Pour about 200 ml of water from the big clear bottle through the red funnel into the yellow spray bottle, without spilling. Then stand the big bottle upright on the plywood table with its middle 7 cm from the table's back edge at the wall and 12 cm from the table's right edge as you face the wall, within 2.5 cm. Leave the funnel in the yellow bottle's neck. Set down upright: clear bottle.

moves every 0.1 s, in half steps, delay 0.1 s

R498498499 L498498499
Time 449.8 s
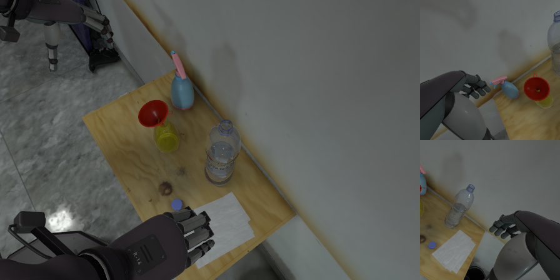C565 R485622261500600500582500558114t515476637i521609641m504609641r487610636l472611618e408553171 L432628363500600500418500443114t515524637i521391641m504391640r487390636l472389618e331555304

R498500499504500502500
R498504499508502502500
R500510500515504505500
R499516502521506508500
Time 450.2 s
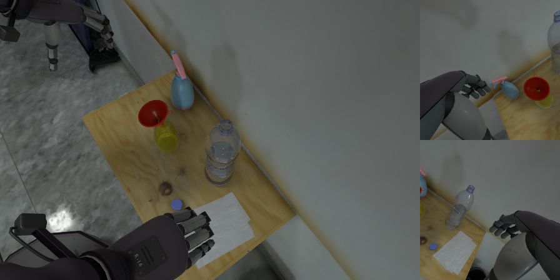C565 R485623261499600503582499557114t515476637i521609641m504609641r487610636l472611618e408553170 L432628364500600500418500442114t515524637i521391641m504391641r487390636l472389618e331555304

R502524505526508511500
R503532508531510513500
R504538511537512516500
R504540511539514517500
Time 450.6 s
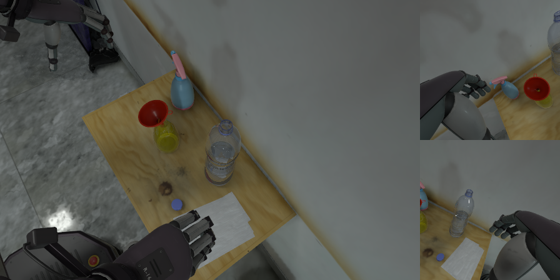C565 R485628263492598520585496553114t515476637i521609641m504609641r487610636l472611618e407554169 L432628364500600500418500442114t515524637i521391641m504391640r487390636l472389618e331555304

R505542512539516517500
R506544514539518517500
R510546516539520517500
R509548518536520518500
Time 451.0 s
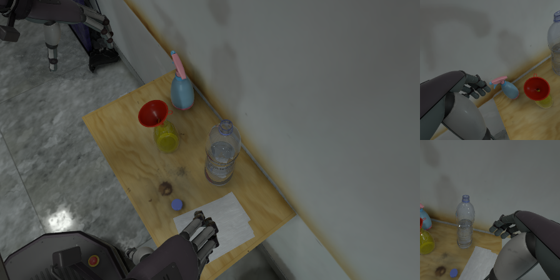C565 R486635267485589543590494543114t515476637i521609641m504609641r487610636l472611618e409554170 L432628363500600500418500442114t515524637i521391641m504391641r487390636l472389618e331555304

R511548519536520518500
R512550521536520518500
R514552522535522515500
R515554523535524515500
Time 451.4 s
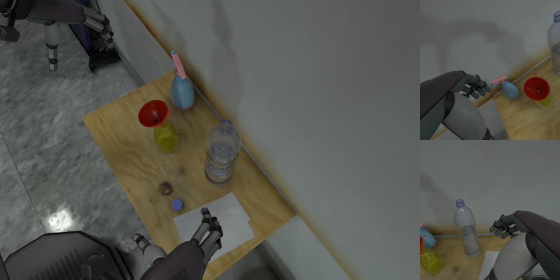C565 R488643272483575564595496530114t515476637i521609641m504609641r487610636l472611618e415554174 L432628363500600500418500442114t515524637i521391641m504391641r487390636l472389618e331555304

R515556525533526514500
R514560527533526514500
R516560530532526511500
R516562530533528510500
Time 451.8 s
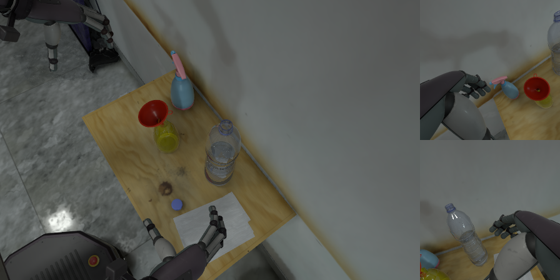C565 R492654279489556582599501512114t515476637i521609641m504609641r487610636l472611618e427558186 L432628364500600500418500442114t515524637i521391641m504391641r487390636l472389618e331555304

R517562533534530508500
R516562535533530505500
R516560537532532502500
R516560537531532500500
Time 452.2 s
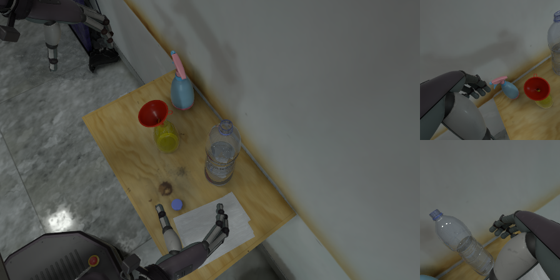C565 R495664285501540592600504497114t515476637i521609641m504609641r487610636l472611618e437563197 L432628364500600500418500442114t515524637i521391641m504391641r487390636l472389618e331555304

R516556537531532495500
R514554536530532493500
R512548535530532488500
R509544531529532487500
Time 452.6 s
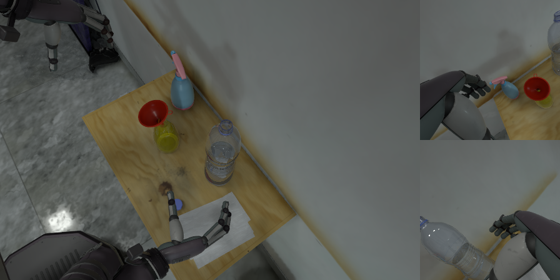C565 R499673292521522595597504478114t515476637i521609641m504610641r487610636l472611618e450576213 L432628364500600500418500442114t515524637i521391641m504391640r487390636l472389618e331555304

R505536527525528485500
R504528520521524488500
R502520514517518488500
R502514510513512491500
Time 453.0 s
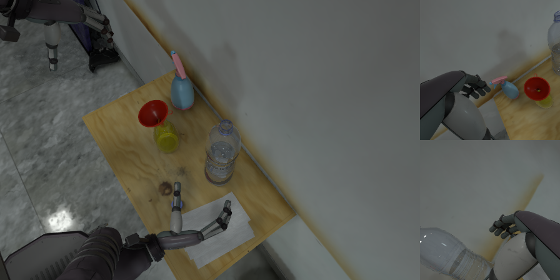C565 R502679297539504592592501461114t515476637i521609641m504609641r487610636l472611618e457594228 L432628364500600500418500442114t515524637i521391641m504391640r487390636l472389618e331555304

R501508507509508495500
hold
hold
hold
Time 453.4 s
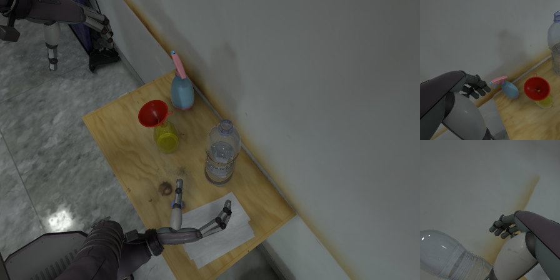C565 R502680298542500591591500458114t515476637i521609641m504609641r487610636l472611618e458598231 L432628364500600500418500442114t515524637i521391641m504391641r487390636l472389618e331555304

hold
hold
R497496496
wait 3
R500498500t500501500i500499500m500499500r500499500l500499500
R505498509t500504501i500498500r500497500l500497501
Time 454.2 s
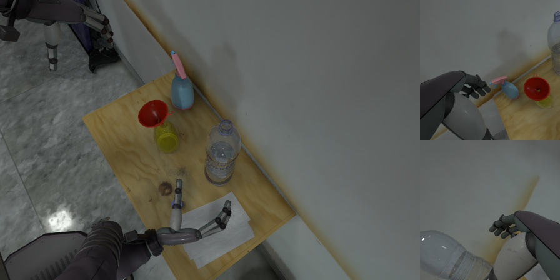C565 R502680298542500591591500458114t515476637i521609641m504609641r487610636l472611618e458598231 L432628364500600500418500442114t515524637i521391641m504391641r487390636l472389618e331555304

R511498523t500519505i500488501m500492500l500498501
R520498545t500501501i500498500m500497500r500498500l500497502
R529498563
R537498578l501500500
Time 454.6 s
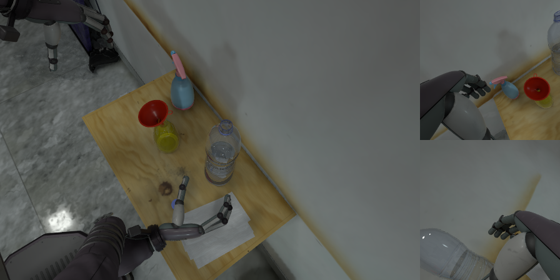C565 R504680302542500591591500458101t515487641i521601641m504604641r488607636l472609619e458599232 L432628364500600500418500442114t515524637i521391641m504391641r487390636l472389618e331555304

R540498586l500501499
R543498590
R540498586t500506501i500494500m500494500r500494500l500496500
R537498578t500515501i500488500m500488500r500488500l500490499
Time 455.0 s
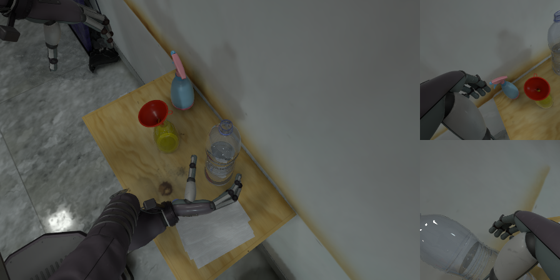C565 R511680317542500591591500458112t515479639i521606641m504606641r488607636l473605621e458604237 L432628364500600500418500442114t515524637i521391641m504391641r487390636l472389618e331555304

R531496569i500488500m500488500r500488500l500490499
R524498552t500511500i500488500m500488500r500488500l500490499
R516498535t500511500i500488500m500488500r500488500l500488500
R507498517t500510500i500488500m500488500r500488500l500489500
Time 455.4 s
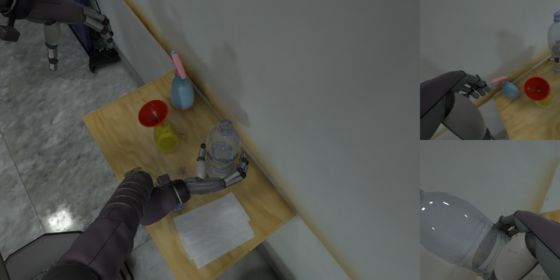C565 R518680331542500591591500458079t515496640i521590641m504590641r488591636l473592621e456610242 L432628364500600500418500442114t515524637i521391641m504391641r487390636l472389618e331555304

R502498505t500504500i500498500m500499500r500494500l500496500
Rt500514500i500495499m500499499r500497500
Rt501528498i499488498m500496499l500499500
Rt502536495i499483497m500491498
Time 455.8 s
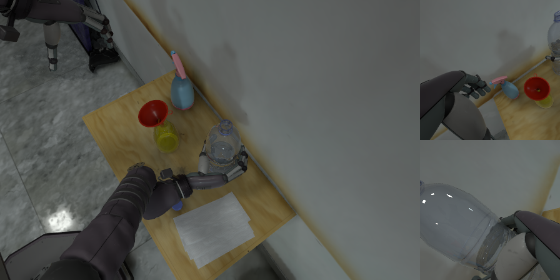C565 R518680333542500591591500458065t516504640i521583641m504584640r488582636l473585621e456610243 L432628364500600500418500442114t515524637i521391641m504391641r487390636l472389618e331555304

Rt501526495
Rt500523493i500487497m500489498r500492500
Rt499520495i500487498l500494501
hold
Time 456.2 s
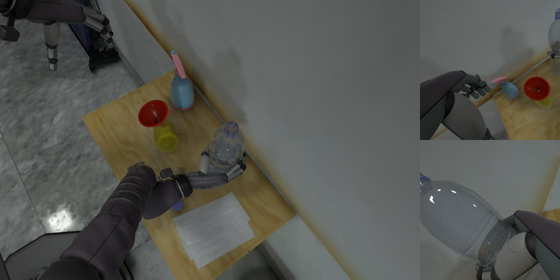C565 R518680333542500591591500458031t519525637i520570638m504571638r488578636l472588620e456610243 L432628364500600500418500442114t515524637i521391641m504391641r487390636l472389618e331555304

Rt498519496i500490499l501494501
Rt498521495i500491499r500499500
R501496498
R502486496
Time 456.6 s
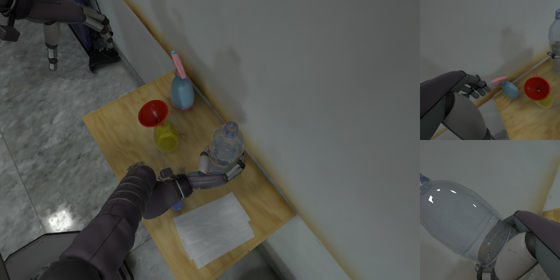C565 R518680333543500591591500457031t518523638i520569638m504568637r488574636l472588620e456610243 L432628364500600500418500442114t515524637i521391641m504391640r487390636l472389618e331555304

R503472495
R504452491
R506436487
R507436486
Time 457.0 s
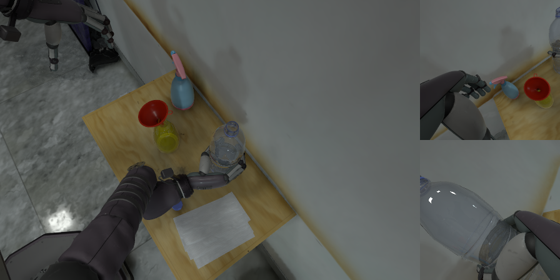C565 R519677332543500590590501457031t516523638i520569638m504568637r488574636l472588620e456608241 L433628364500600500418500442114t515524637i521391641m504391640r487390636l472389618e331555304

R507452486
R505472489
hold
hold
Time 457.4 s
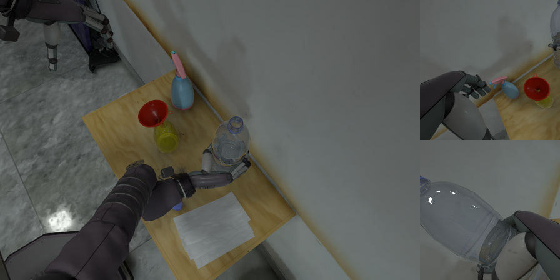C565 R520669330542499591591501458031t516523638i520569638m504568637r488574636l472588620e456602238 L432628364500600500418500442114t515524637i521391641m504391640r487390636l472389618e331555304

hold
R497492496492500498500
R495490496488500497500
R492488494483498494500
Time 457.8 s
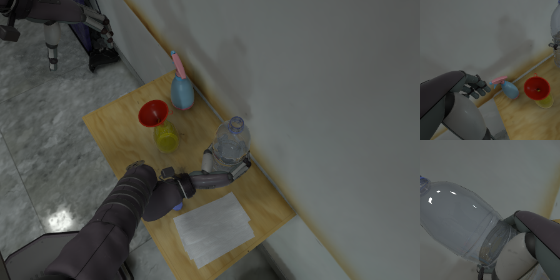C565 R520669330542500591591500458031t516523638i520569638m504568637r488574636l472588620e456601238 L432628364500600500418500442114t515524637i521391641m504391641r487390636l472389618e331555304

R489486490480498490500
R487486485475496488500
R483484480469496485500
R480484477464496482500
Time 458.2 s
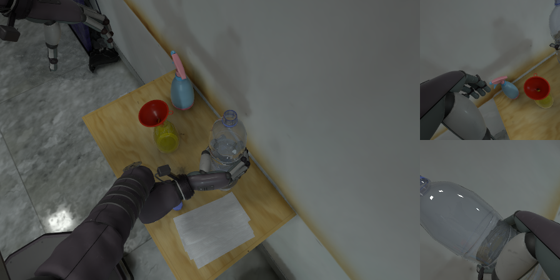C565 R519668328541507591591490459031t516523638i520569638m504568637r488574636l472588620e454598237 L432628364500600500418500442114t515524637i521391641m504391641r487390636l472389618e331555304

R477484475460496481500
R476484472460496478500t502522495i500492499l501495501
R476486472458494477500
R474486472458494477500
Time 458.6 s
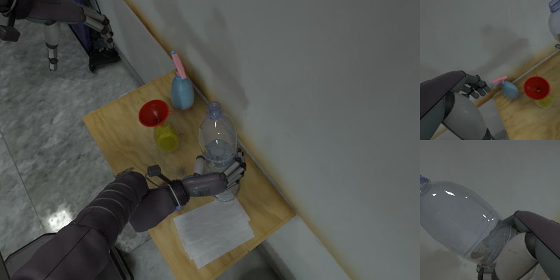C565 R515667324541522589590471466031t516523638i520569638m504568637r488574636l472588620e451591236 L432628364500600500418500442114t515524637i521391641m504391641r487390636l472389618e331555304

R474488472458494477500
R473490473460496478500
R474492476460496476500
R475494479459494475500
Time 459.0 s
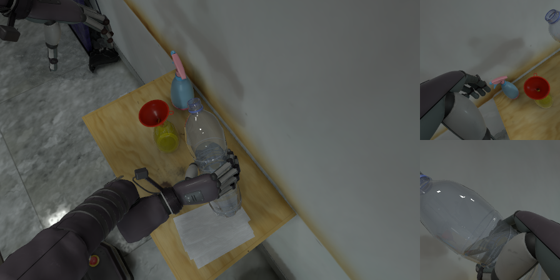C565 R510666319542538582584450480031t518522638i519569638m504568637r488574636l472588620e445583235 L432628364500600500418500442114t515524637i521391641m504391641r487390636l472389618e331555304

R474494481459494475500
R475496483459494475500
R478498487460496476500t498522495e469484514
R479498492462496477500
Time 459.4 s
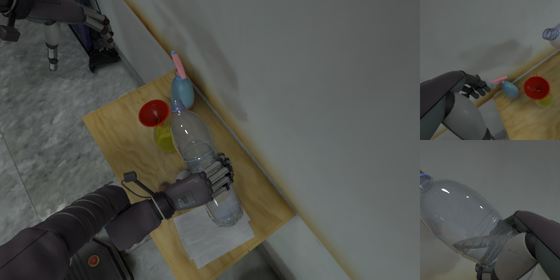C565 R506667316546548575577436494031t519522638i519569638m504568637r488574636l472587621e442580235 L432628364500600500418500442114t515524637i521391641m504391640r487390636l472389618e331555304

R482498496466496479500
R483498498469496482500
R487500500470496483500
R488498503474496485500
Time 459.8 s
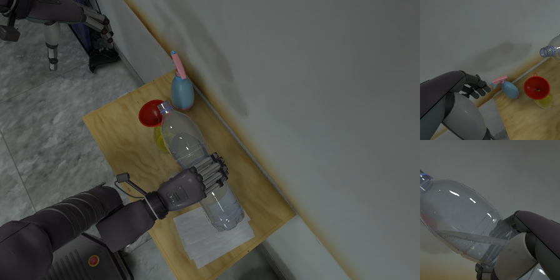C565 R504668315551555566568427509031t519522638i519569638m504568637r488574636l472587621e437578237 L432628364500600500418500442114t515524637i521391641m504391641r487390636l472389618e331555304

R489498504478498485500
R492496503481498489500
R495496502487498491500t496522495l502497500
R496494500
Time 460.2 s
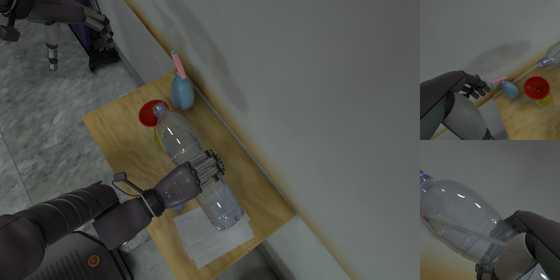C565 R502669316554559560561424519031t519522638i519569638m504568637r488574636l472587621e434578239 L432628364500600500418500442114t515524637i521391641m504391640r487390636l472389618e331555304

R496494498493500496500
hold
hold
hold
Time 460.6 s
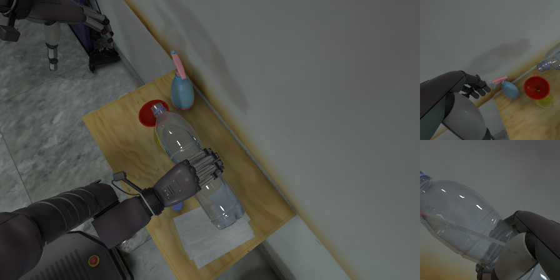C565 R502669316555559558560423522031t518522638i519569638m504568637r488574636l472588620e434578240 L432628364500600500418500442114t515524637i521391641m504391640r487390636l472389618e331555304

R495492496494502499500
R494490495492504498500
R494488495489502495500
R495486497487502491500
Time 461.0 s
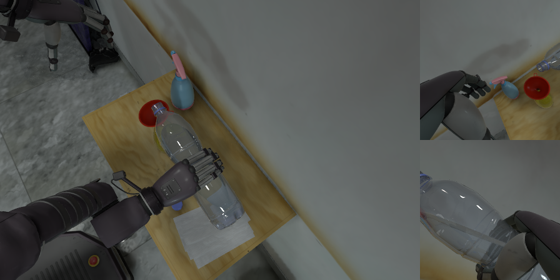C565 R502669316556560557560423522031t518522638i519569638m504568637r488574636l472588620e433577240 L432628364500600500418500442114t515524637i521391641m504391641r487390636l472389618e331555304

R496488500485500490500
R494490504484500492500
R494496504487500494500
R493500505489500495500
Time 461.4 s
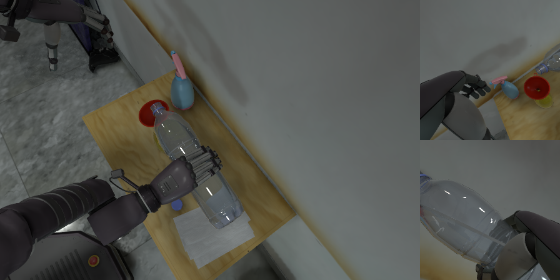C565 R501668316559561553556422527031t518522638i520569638m504568637r488574636l472588620e431576240 L432628364500600500418500442114t515524637i521391641m504391641r487390636l472389618e331555304

R494504504491500496500t501530491i500483497m500493500r500492500l500496501
R496504505491500496500
R497504501493500496500i500483497m500494500r500495499
R496504500493500496500m500496499r500494498l500498500
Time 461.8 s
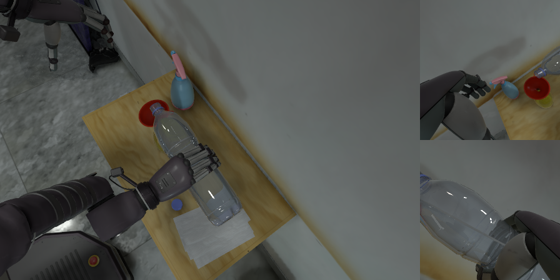C565 R500669317561561550554421530028t519522637i520567638m504563638r488570636l472587621e430577242 L432628364500600500418500442114t515524637i521391641m504391641r487390636l472389618e331555304

R496504498
R496502498495500497500t500532491i500483497m500497499l500498500
hold
hold
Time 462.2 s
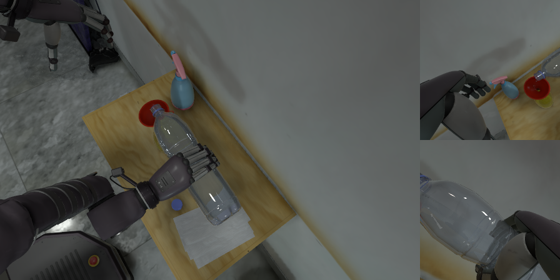C565 R500671318562561549553421532027t519521637i520566638m504561638r487568636l472587620e430578244 L432628364500600500418500442114t515524637i521391641m504391641r487390636l472389618e331555304

R497494496496500500500
hold
R497492496
hold
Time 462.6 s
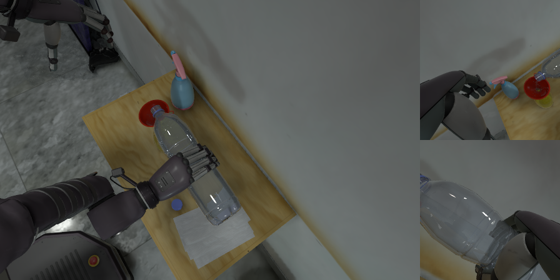C565 R500671317563561548552421533028t518521637i520566638m504561638r487568636l472587620e430579244 L432628364500600500418500442114t515524637i521391641m504391641r487390636l472389618e331555304

hold
hold
R500492496
hold
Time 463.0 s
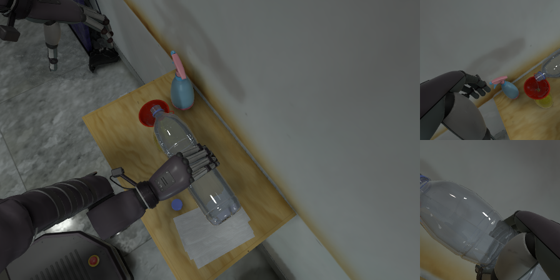C565 R500671317563562548552421533028t518521637i520566638m504561638r487568636l472587620e430578244 L432628364500600500418500442114t515524637i521391641m504391641r487390636l472389618e331555304

hold
R497494496496500498500
hold
R497492496
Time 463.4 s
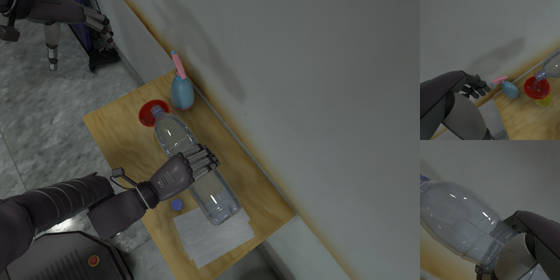C565 R501671317563561548552421533028t518521637i520566638m504561638r487568636l472587620e430578244 L432628364500600500418500442114t515524637i521391641m504391641r487390636l472389618e331555304

hold
hold
hold
hold
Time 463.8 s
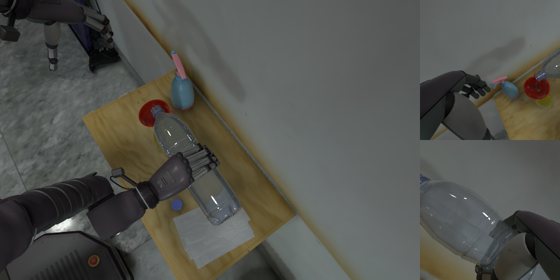C565 R500670317563561548551421534028t518521637i520566638m504561638r487568636l472587620e430578244 L432628364500600500418500442114t515524637i521391641m504391640r487390636l472389618e331555304

R499492497
hold
hold
hold
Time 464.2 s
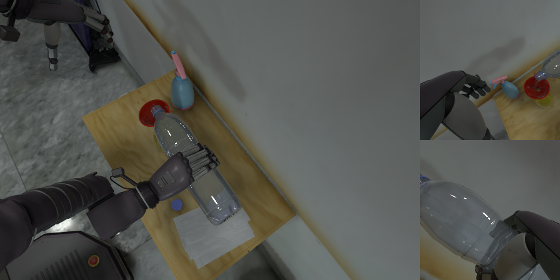C565 R501670317563561548551421534027t518521637i520566638m504561638r487568636l472587620e430578244 L432628364500600500418500442114t515524637i521391641m504391641r487390636l472389618e331555304

hold
R497492496496500500500
hold
hold
